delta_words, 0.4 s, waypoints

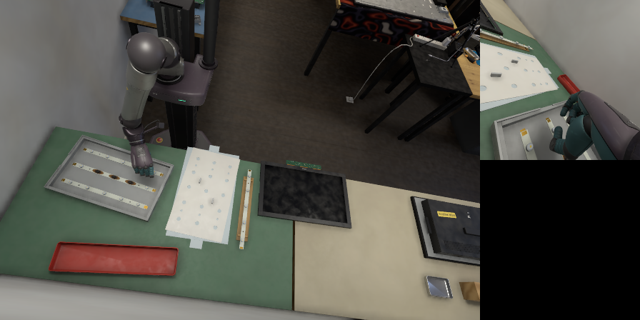R -218 990 431, 7 97 -23, 37 -24 -90, 11, tips 17 28 105, 18 65 107, 6 43 73, -10 40 66, -21 39 59. Base. Camera 1922, 15 87 46, 99 -16 0

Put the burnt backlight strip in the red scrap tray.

R left 83 down 6 near 8 tipnear 2 cw 31 tipright 1 open 5t500497501i499503501m500500500r500500501l501500500 B500500500
